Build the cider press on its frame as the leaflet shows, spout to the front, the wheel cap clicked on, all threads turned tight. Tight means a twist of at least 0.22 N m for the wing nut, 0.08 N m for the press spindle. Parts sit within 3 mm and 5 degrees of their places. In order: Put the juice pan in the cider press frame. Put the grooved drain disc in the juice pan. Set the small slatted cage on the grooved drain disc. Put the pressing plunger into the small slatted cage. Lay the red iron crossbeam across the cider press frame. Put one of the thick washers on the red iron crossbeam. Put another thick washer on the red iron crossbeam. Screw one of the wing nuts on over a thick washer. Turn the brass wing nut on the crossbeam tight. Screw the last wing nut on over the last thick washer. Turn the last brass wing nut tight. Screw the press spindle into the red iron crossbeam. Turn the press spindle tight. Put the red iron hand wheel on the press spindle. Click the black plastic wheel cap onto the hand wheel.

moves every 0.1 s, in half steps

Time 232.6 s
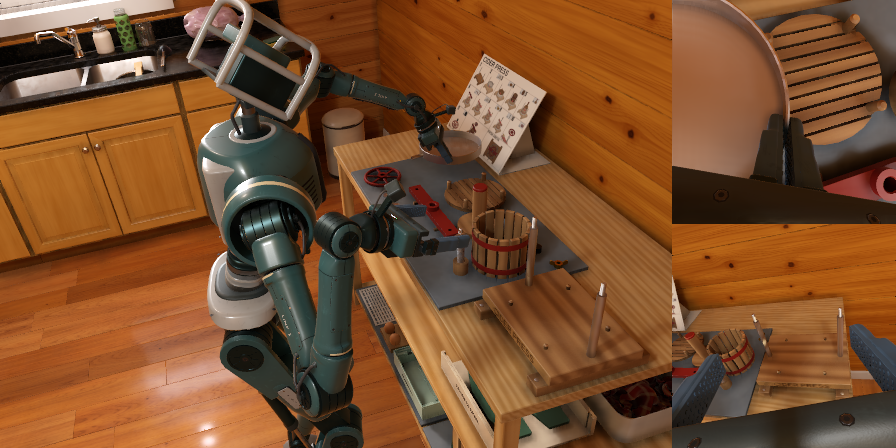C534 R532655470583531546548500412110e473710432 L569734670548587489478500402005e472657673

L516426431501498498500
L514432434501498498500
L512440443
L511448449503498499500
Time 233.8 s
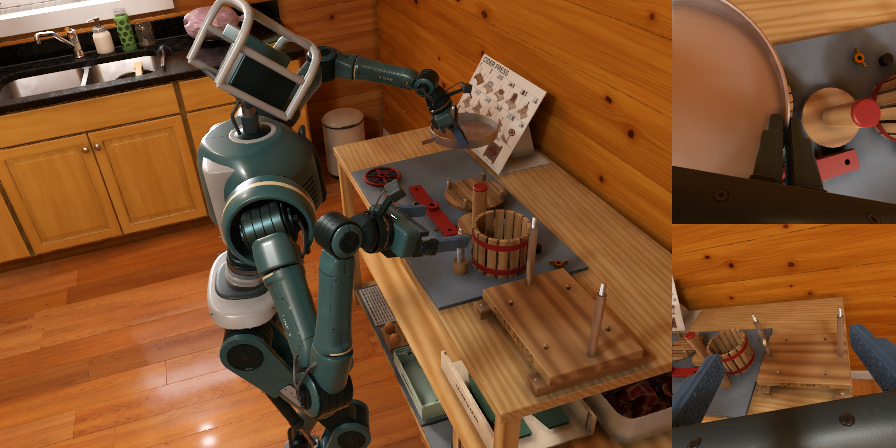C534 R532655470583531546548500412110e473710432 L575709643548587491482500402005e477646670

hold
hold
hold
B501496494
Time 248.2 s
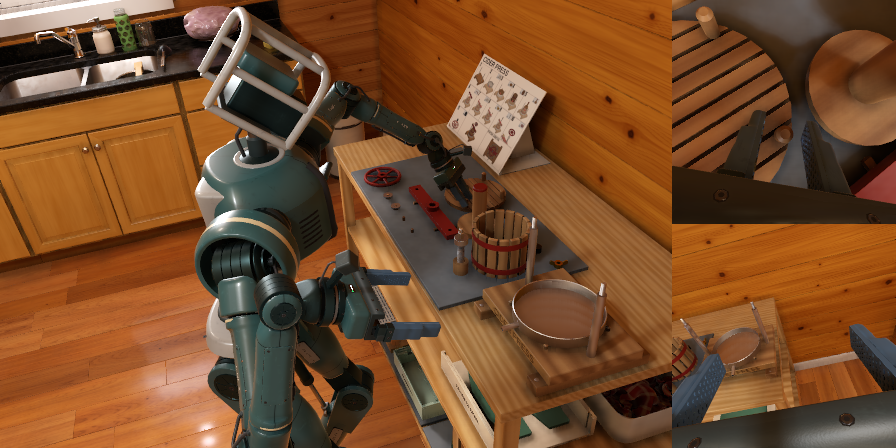C534 R516655421592531523524500403110e449711400 L576754637547584472450500414028e489664644

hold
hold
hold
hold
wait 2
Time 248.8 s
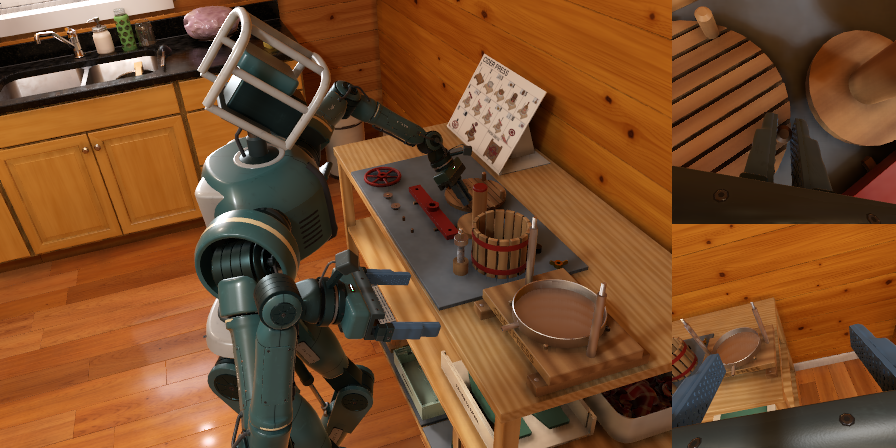C534 R516655421592531523524500403110e450711399 L576754637547584472450500414013e489664644

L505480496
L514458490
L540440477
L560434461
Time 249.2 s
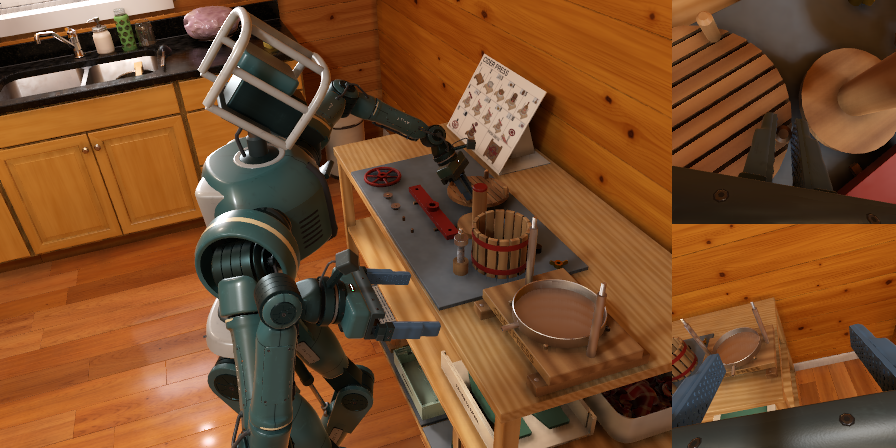C534 R516655421592531523524500403110e450711399 L580747635547584472450500413016e489663644

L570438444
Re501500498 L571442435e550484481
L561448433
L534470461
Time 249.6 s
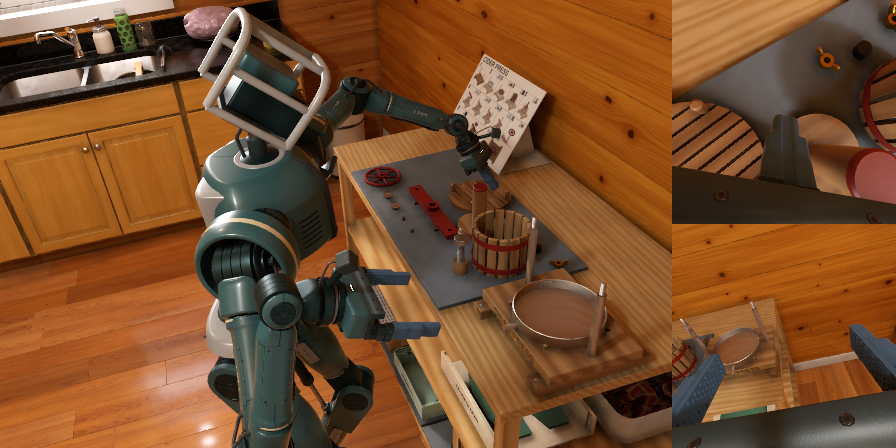C534 R516655421592531523524500403110e450711399 L594734622548584472450500414000e498660641

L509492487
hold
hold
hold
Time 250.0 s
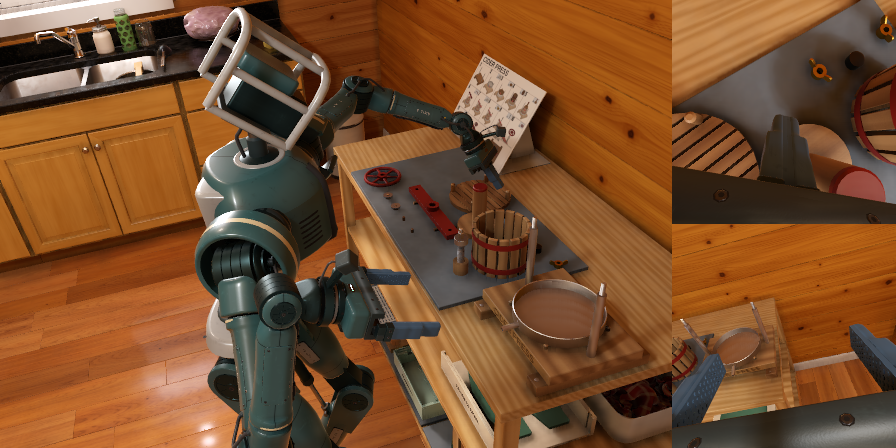C534 R516655421592531523524500403110e450710399 L595733620548584472450500414000e499660640

L500500500500500500540
L500500500500500500540
L500500500500500500540
L500500500500500500538
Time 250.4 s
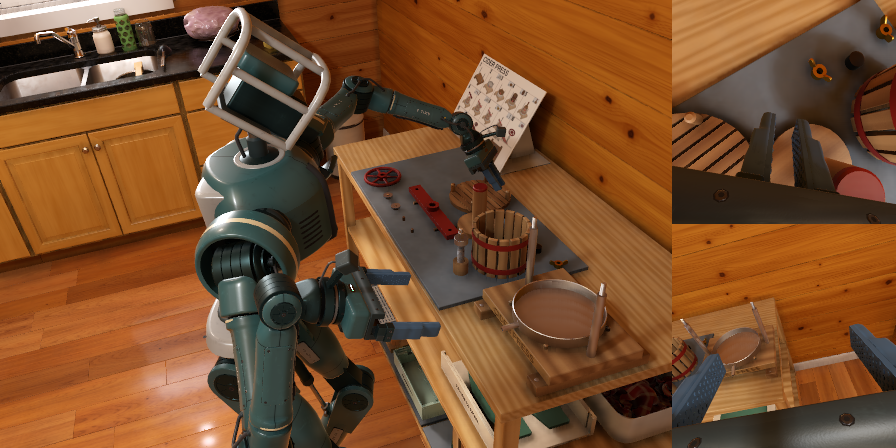C534 R516655421592531523524500403110e450711399 L595733620548584472450500413021e499660640

hold
hold
hold
hold
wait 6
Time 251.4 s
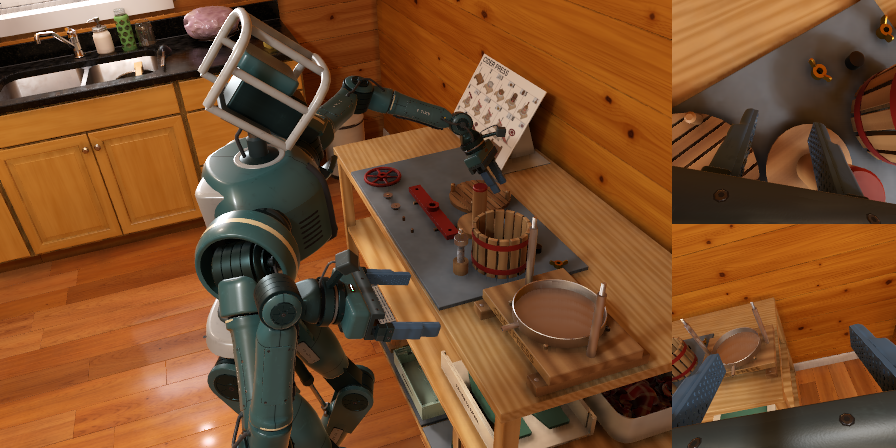C534 R516655421592531523524500403110e450711399 L595733620548584472450500413046e499660640

L487502515502498501488
L473504532501496503500
L461508543502494504500
L452512545502494504500
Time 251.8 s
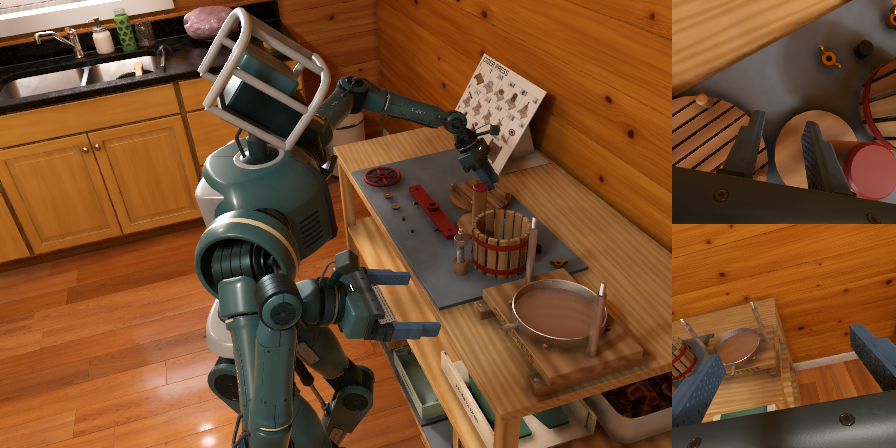C534 R516655421592531523524500403110e450711399 L591734626547585474452500412034e494660642

L444516542503494507500
L443518536503494507500
L451518529502494504500
L462516520501496503500
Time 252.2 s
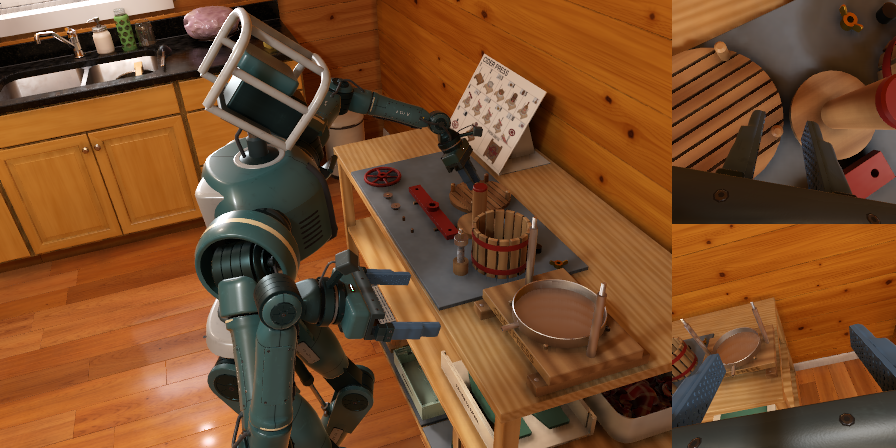C534 R516655421592531523524500403110e450711399 L579738634545587478456500410034e484662646

L479510510501498503500
hold
hold
L507514497
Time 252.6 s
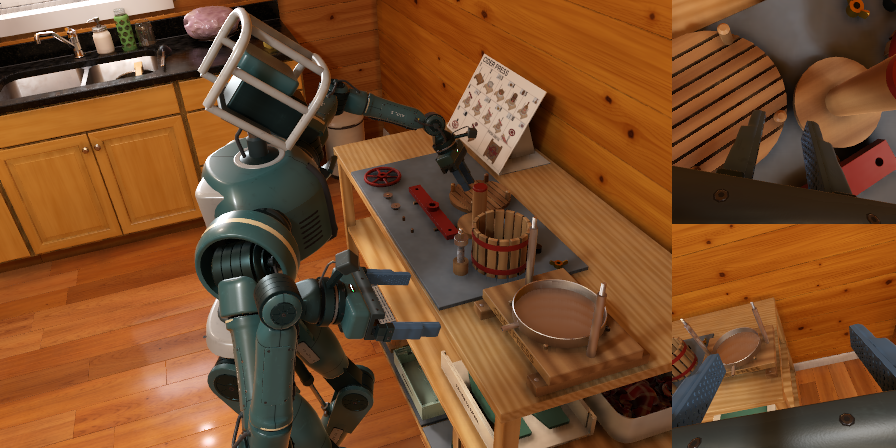C534 R516655421592531523524500403110e450711399 L577739635544587479457500410034e482662646

L513530495
L517542492
L516546494
L512542496
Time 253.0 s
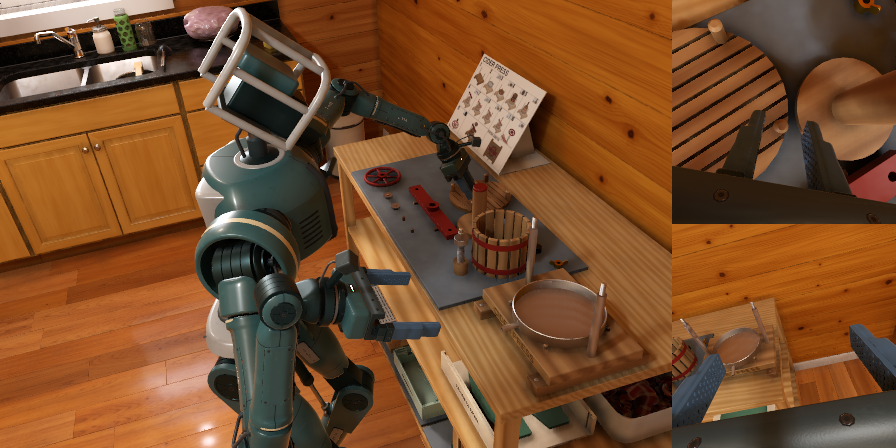C534 R516655421592531523524500403110e450711399 L579747634544587479457500410034e489662644

L508536496501498498500
L504530498
L502526501
L502516501
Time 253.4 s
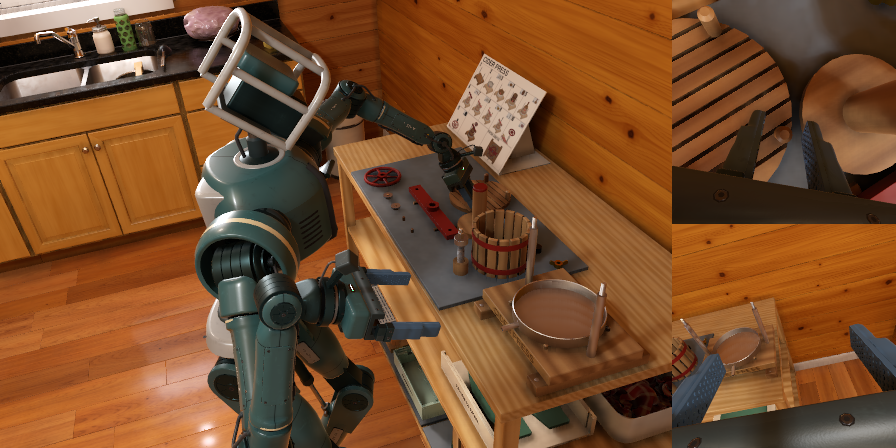C534 R516655421592531523524500403110e450711399 L580754633545587479458500409034e493664643

L500506500
hold
L500500500500500500466
L500500500
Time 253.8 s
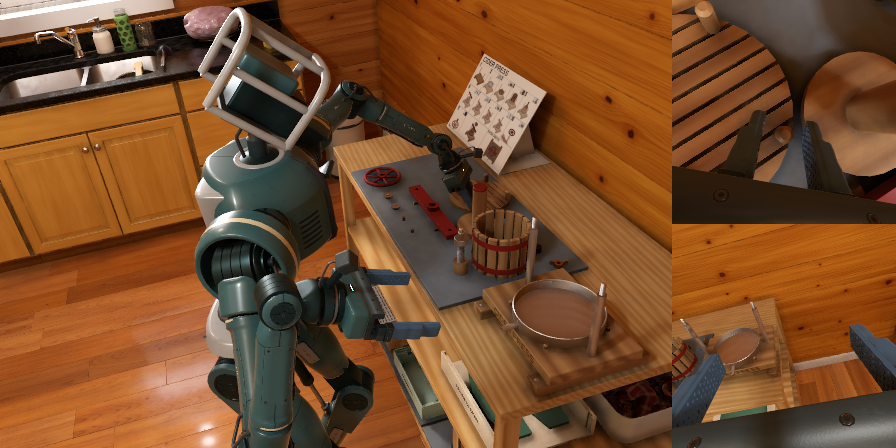C534 R516655421592531523524500403110e450711399 L581755633545587479458500409028e494664643

hold
hold
hold
hold
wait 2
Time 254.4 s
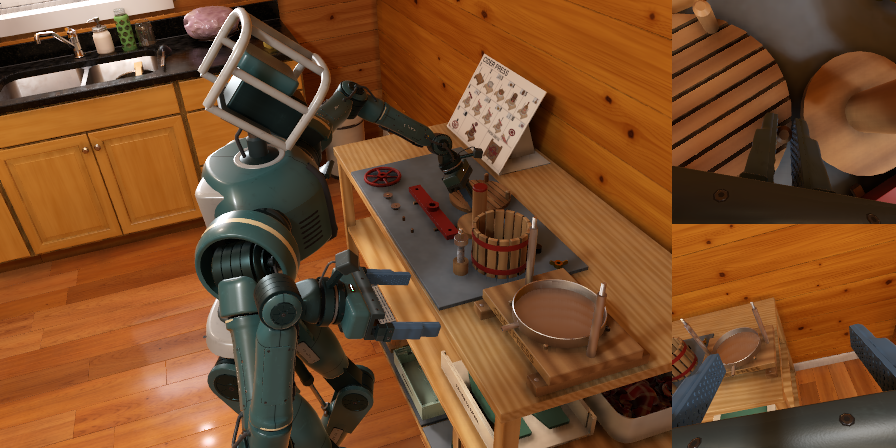C534 R516655421592531523524500403110e450711399 L580755633545587479457500409013e494664643

L504480498
L511456495
L532436481
L553428466501502498500
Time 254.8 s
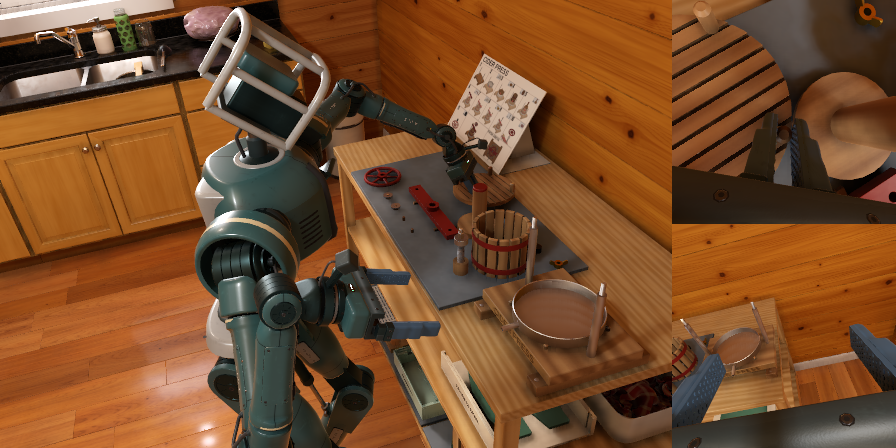C534 R516655421592531523524500403110e450711399 L585745631544587479458499409013e493662643

L564430449
L564436439
L562442428501502498500
L558448419
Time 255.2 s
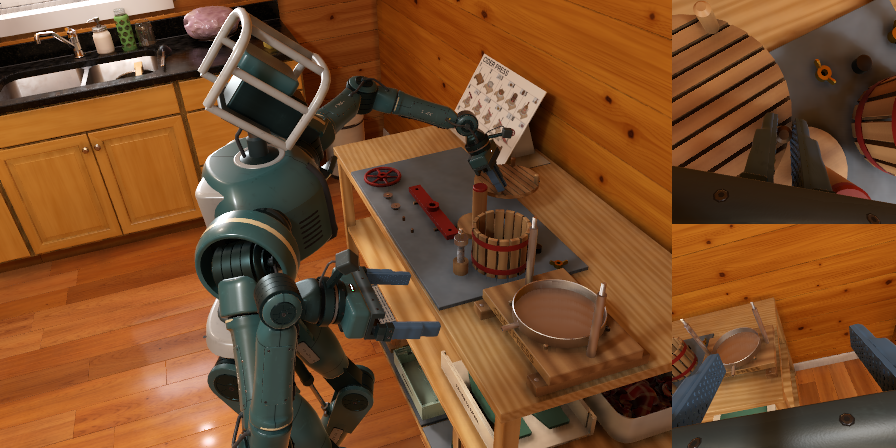C534 R516655421592531523524500403110e450711399 L597734619544587478457500410013e502660639

L553458413503502499500e557476464
L549462408
L547466404502502497500
L544470401
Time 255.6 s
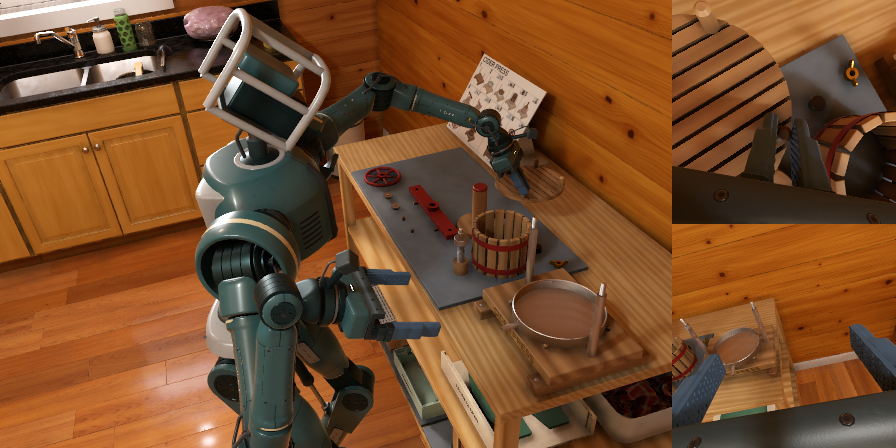C534 R516655421592531523524500403110e450710399 L608725597544587479455501410013e513655631

L539474401501502498500
L534476397
L531480395501502498500
L529480394501504498500e549480436
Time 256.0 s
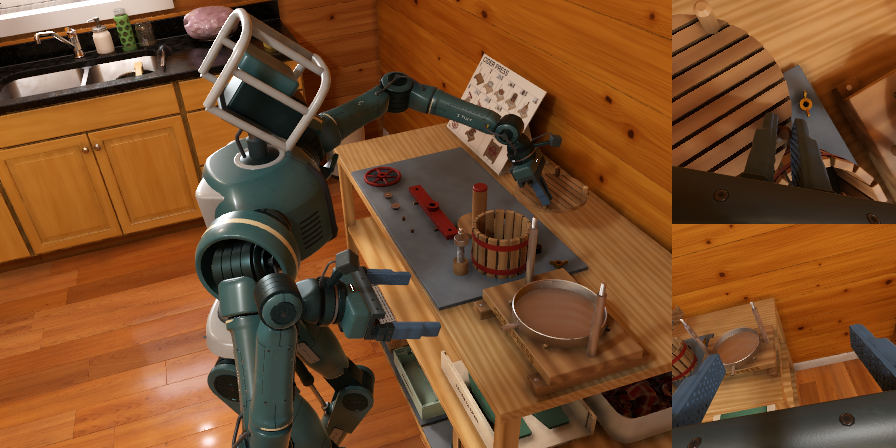C534 R516655421592531523524500403110e450710399 L616721575544587478454501411013e524652620

L525484396
L522484394
L518486393501502498500
L516486392
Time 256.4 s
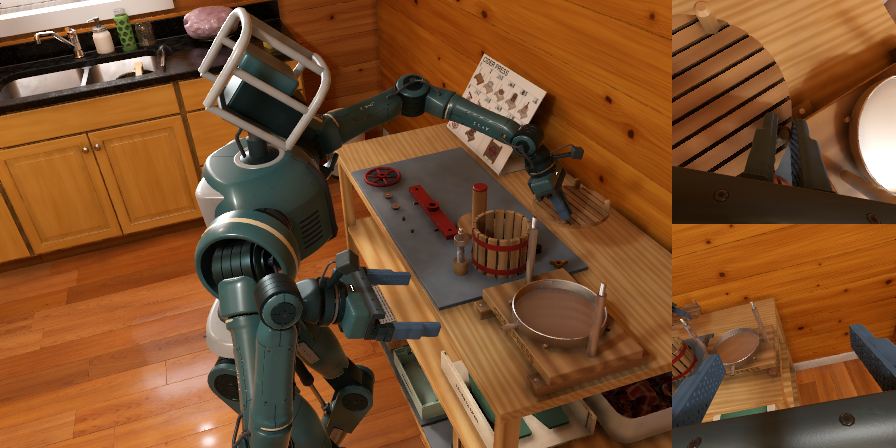C534 R516655421592531523524500403110e450711399 L620719555544587477453500412013e533650605

L512490391502502497500
L505492390
L498494390503502499500
L493496391
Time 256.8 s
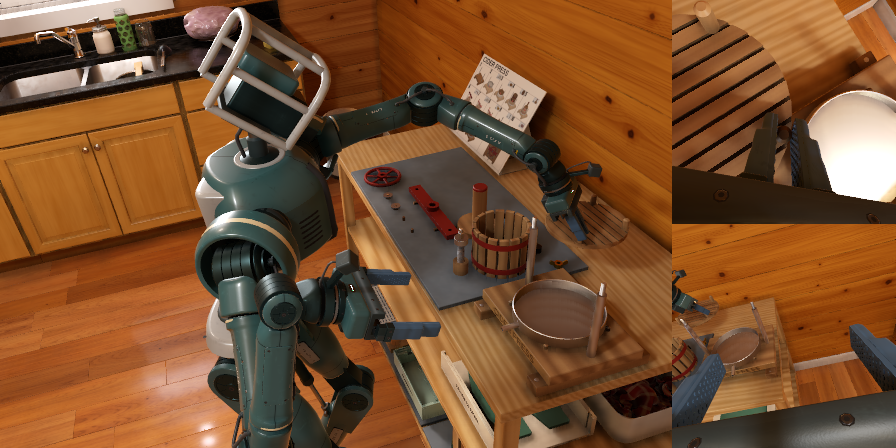C534 R516655421592531523524500403110e450711399 L621717529543587477452501412013e539649589

L485500391501502498500
L479504393e508492425
L473508406501502498500
L470510421
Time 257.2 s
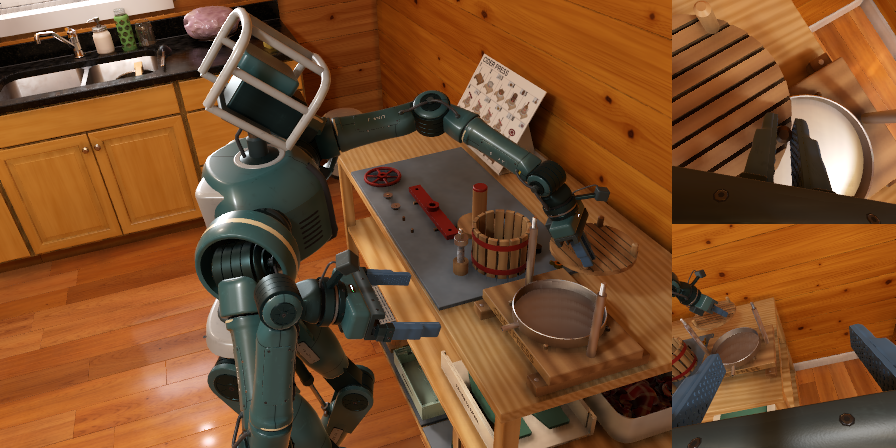C534 R516655421592531523524500403110e450710399 L616719508544587477451501413013e541649574

L463514431501502498500
L457520436
L445526435
L433534435
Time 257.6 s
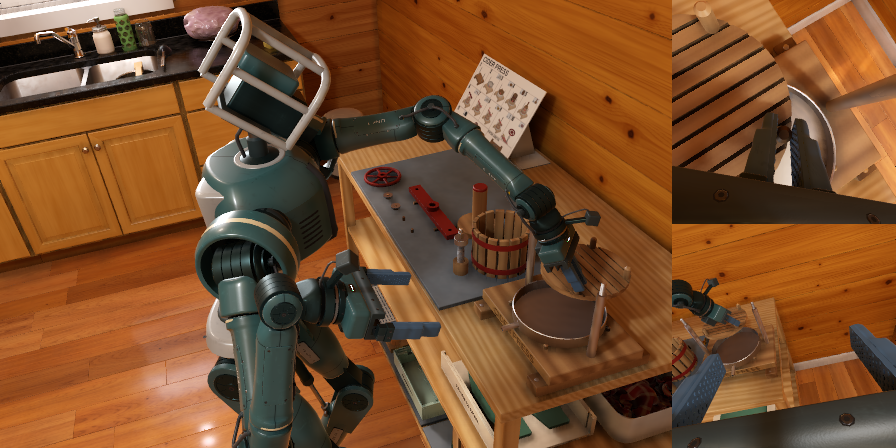C534 R516655421592531523524500403110e450710399 L606724494544587476450501413013e541648565

L426540442
L430542454503502499500
L446534470
L462522481e500510493
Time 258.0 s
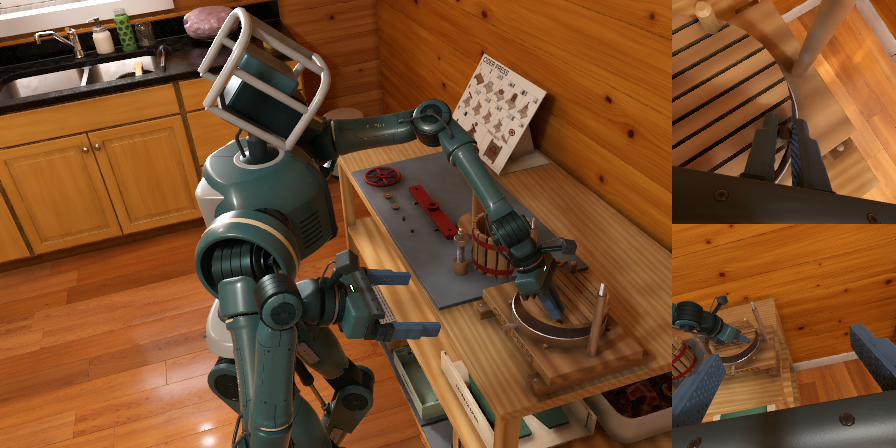C534 R516655421592531523524500403110e450711399 L592732485543587476449502414013e540648559

L483510493e502514504
Le501506503
hold
hold
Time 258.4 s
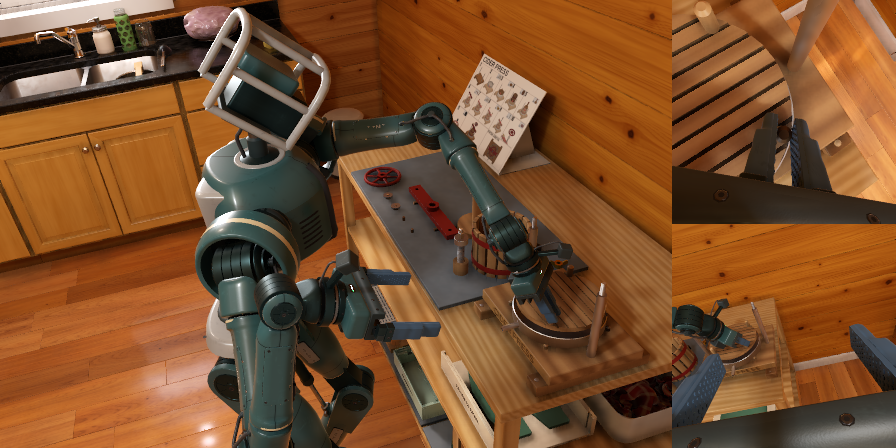C534 R516655421592531523524500403110e450711399 L591733484543587476449501414013e540650559

L499512502500500500500
L499526502498500499500
L499532502
L499528502
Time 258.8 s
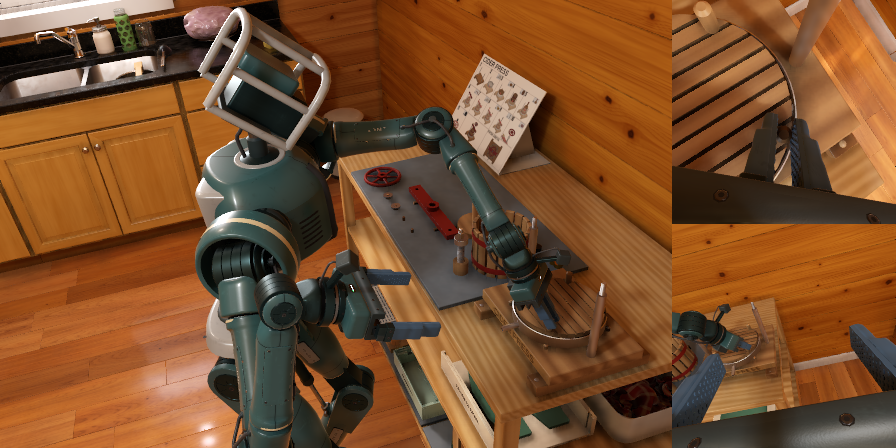C534 R516655421592531523524500403110e450711399 L591738484543587475449500414013e541653559

L500526500
L500524500
L500514500
hold
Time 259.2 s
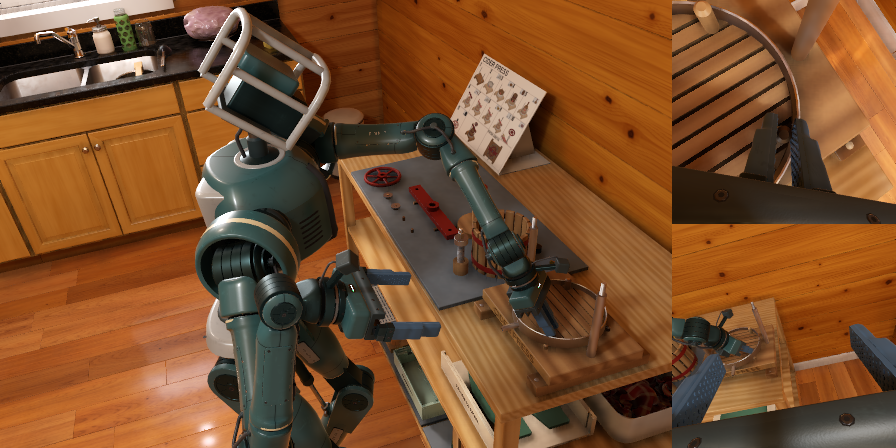C534 R516655421592531523524500403110e450711399 L591742484543587475449500414013e541656558

hold
L500500500500498500511
hold
hold
L499500502
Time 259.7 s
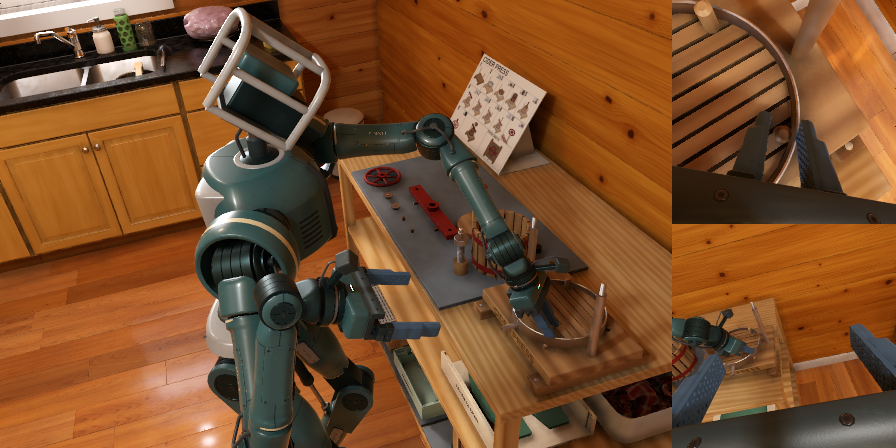C534 R516655421592531523524500403110e450711399 L591742484543587475450500413024e541656558

hold
hold
hold
L500478500
L498456503500500500508
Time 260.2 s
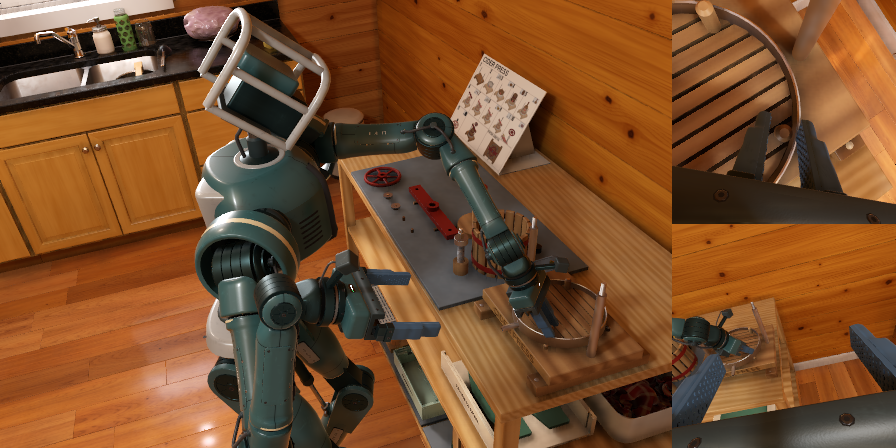C534 R516655421592531523524500403110e450711399 L591741484543587476450500413024e541655558

L493444524500498500500
L488446550500494500500
L480454578499490502500
L476464598499486502500e493462595
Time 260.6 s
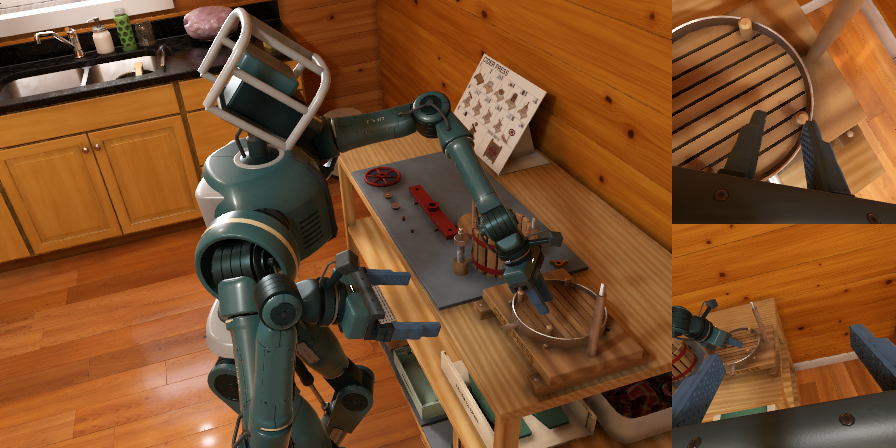C534 R516655421592531523524500403110e450711399 L588730494544587477453500411032e540645569

L479476605500484500500e490478595
L481484598500484500500
L483490588500484500500
L485494582502486501500e483500571
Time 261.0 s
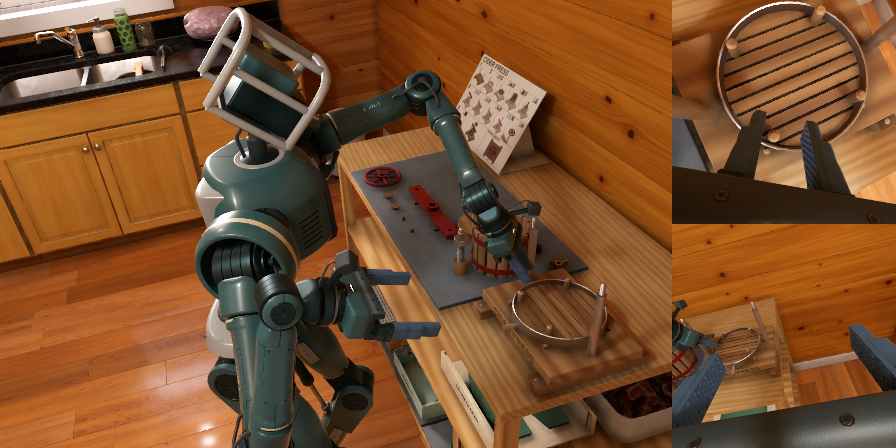C534 R516655421592531523524500403110e450711399 L584725515547587482464500407032e538641588

L486494590502484501500e478510582
L485492604501482503500e468510592
L483492610499482502500e460520597
L486492609500482500500e453520596
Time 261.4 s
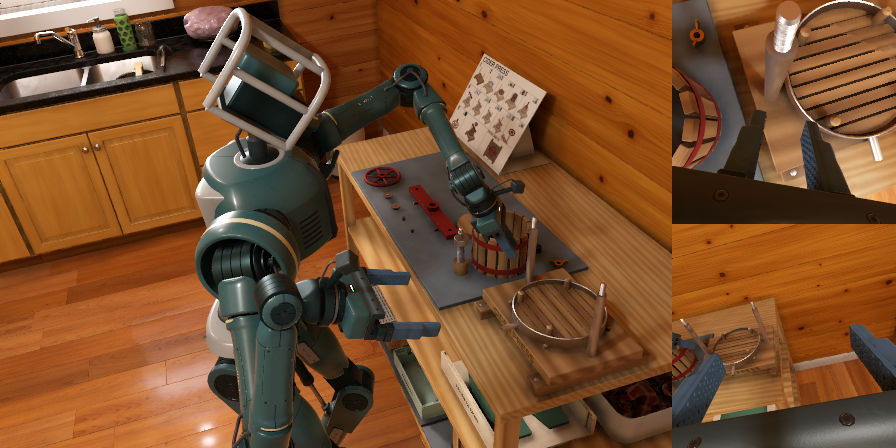C534 R516655421592531523524500403110e450711399 L581724532548587487474500403032e531643607

L490496592500486500500e456514574
L495498574500490500500
L498502559502494501500
L500504546502496501500e474524538
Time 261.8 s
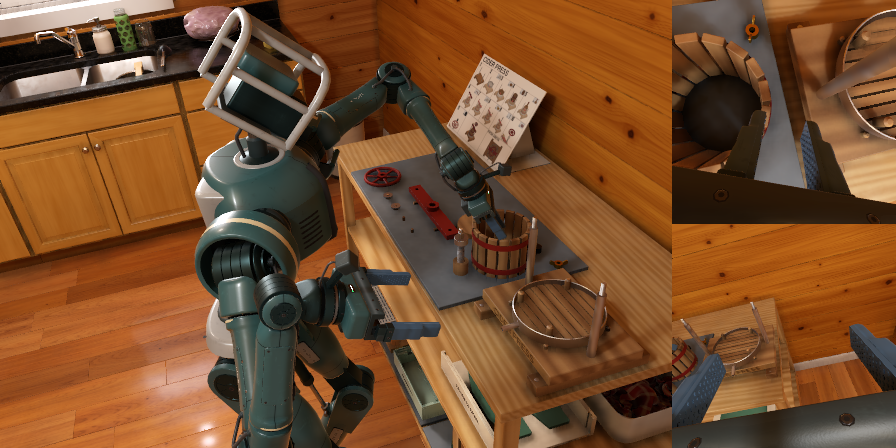C534 R516655421592531523524500403110e450711399 L579723552549587491483500401032e522646620

L501502527
L500502510500498500500
hold
hold
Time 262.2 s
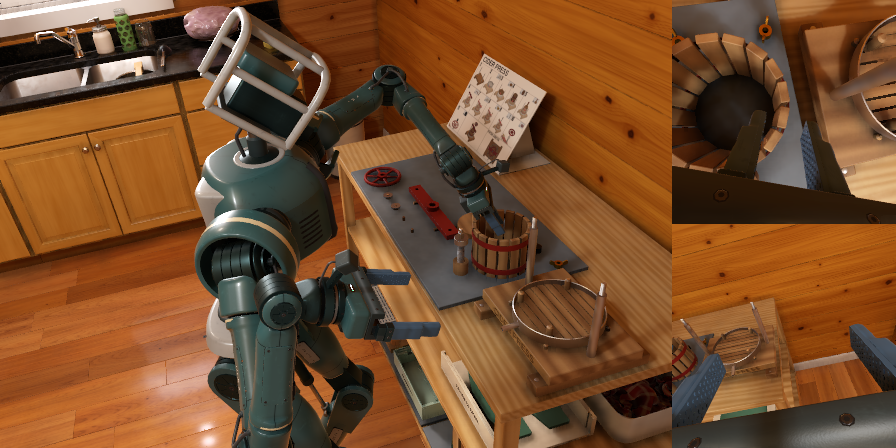C534 R516655421592531523524500403110e450711400 L579723556549587492485500401032e520649623

L506514499
L512528496
L515542496
L515546496
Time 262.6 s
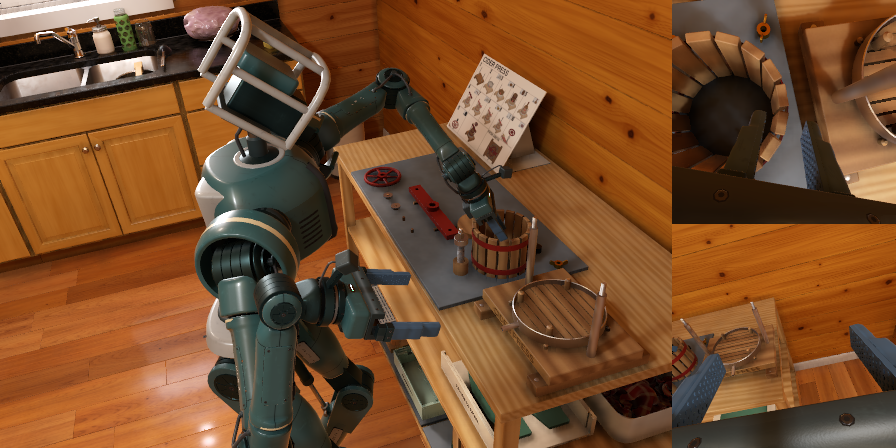C534 R516655421592531523524500403110e450711400 L581728555549587492485500401032e522651621

L512542496
L508536498
L504532501
L503526499
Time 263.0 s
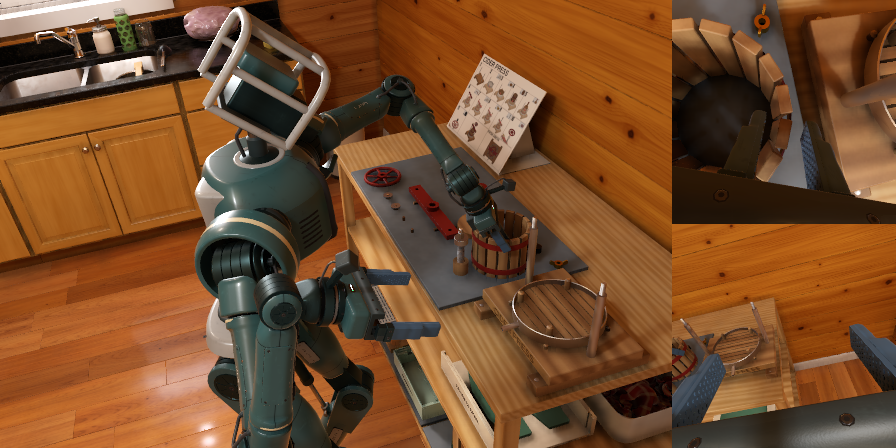C534 R516655421592531523524500403110e450711399 L583737555549587492485500401032e525655619

L500516500
Le502494497
hold
L501498498500502500468
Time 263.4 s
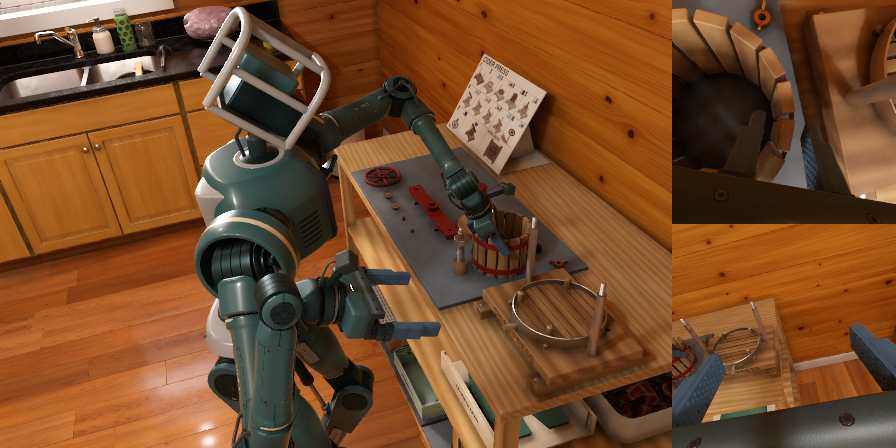C534 R516655421592531523524500403110e450711400 L583739555549587492485499401032e525655618

L500500500
hold
hold
hold
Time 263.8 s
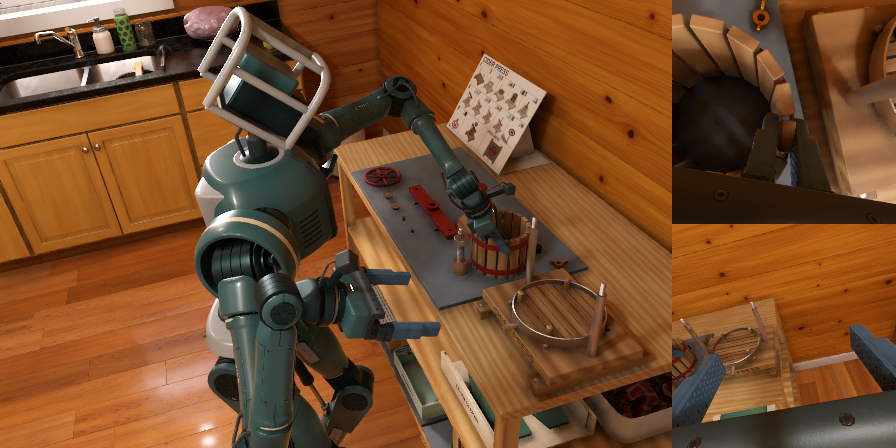C534 R516655421592531523524500403110e450711400 L583739555549587491484499401012e525655619

hold
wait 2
L504480498
L508458496
L530436489501504498500
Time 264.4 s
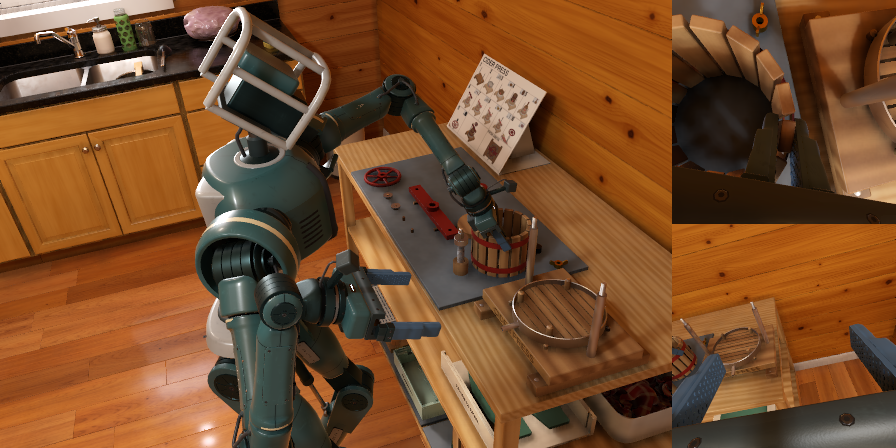C534 R516655421592531523524500403110e450711400 L584735554548587491484499401012e525653619

L550426481504508498500
L566420470504510498500
L569422463504512498500e523464455
L569434453504514498500
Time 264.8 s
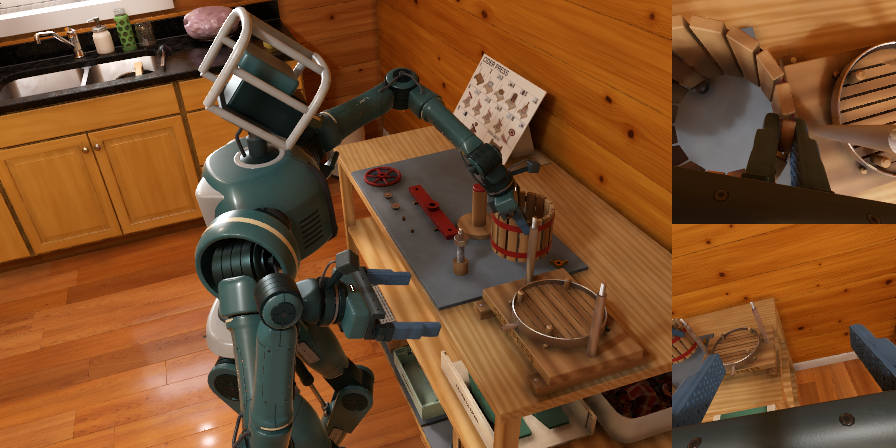C534 R516655421592531523524500403110e450711399 L596720549548587489477500403012e528647613

L568442440504514498500
L563456427502514497500
L555468416502514497500
L541480409502516497500
